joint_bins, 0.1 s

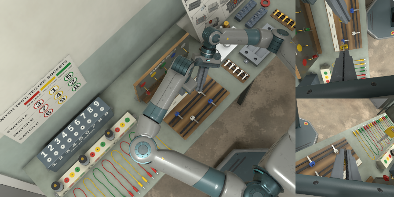R joints 61 29 -53 96 -74 87 99, 551 -21 210, -32 65 -69, 67 67 32, 6. L joints 100 25 -82 102 101 -100 -12, 568 78 323, 0 0 -100, -100 0 0, 1. Torso joints 748. Base. Camera 185 508 1813, 30 -19 -94, -71 -70 -8

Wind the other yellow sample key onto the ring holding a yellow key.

122 131 136 133 137 115 143 0 128 128 128 128 128 128 128 0 128 128 128 128
